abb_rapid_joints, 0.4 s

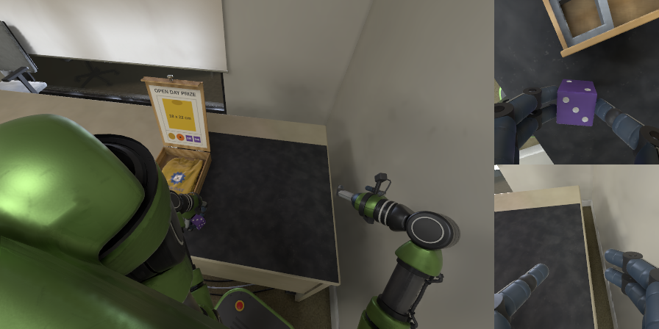R joints -8 8 126 52 -94 77, 563 -32 284, 69 33 -64, 43 -90 0, 62, tips 0 -40 145, 12 39 147, -12 39 147. L joints 61 -26 132 35 -86 122, 255 400 69, 0 0 -100, 100 -4 0, 35, tips 0 26 145, 12 -27 146, -12 -26 146. Torso joints 586. Base. Head 35 52. Camera 94 44 842, 51 36 -78, 58 -81 0
T_ROB_R: MoveAbsJ [-8.1,7.9,125.9,52.4,-94.4,77.4], vmax, fine, tool0;
T_ROB_R: g_MoveTo 61.9;
T_ROB_R: Set_thumb [0.0,-40.2,145.4];
T_ROB_R: Set_index [11.5,38.9,146.8];
T_ROB_R: Set_middle [-11.5,38.6,146.5];
T_ROB_L: MoveAbsJ [60.6,-25.9,132.4,35.2,-86.3,121.6], vmax, fine, tool0;
T_ROB_L: g_MoveTo 35.1;
T_ROB_L: Set_thumb [0.0,25.8,144.5];
T_ROB_L: Set_index [11.5,-26.5,146.2];
T_ROB_L: Set_middle [-11.5,-26.2,146.3];
Set_torso [585.8];
Set_base [0.0,0.0,0.0];
Set_head [35.4,51.6];

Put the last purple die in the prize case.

T_ROB_R: g_MoveTo 62.1;
T_ROB_R: Set_thumb [0.0,-40.2,145.7];
T_ROB_R: Set_index [11.5,39.3,146.9];
T_ROB_R: Set_middle [-11.5,39.0,146.6];
T_ROB_L: MoveAbsJ [60.4,-25.1,136.9,34.0,-88.8,126.6], vmax, fine, tool0;
T_ROB_L: g_MoveTo 20.6;
T_ROB_L: Set_thumb [0.0,14.7,141.4];
T_ROB_L: Set_index [11.5,-17.4,144.4];
T_ROB_L: Set_middle [-11.5,-16.9,144.4];
Set_head [35.3,51.6];
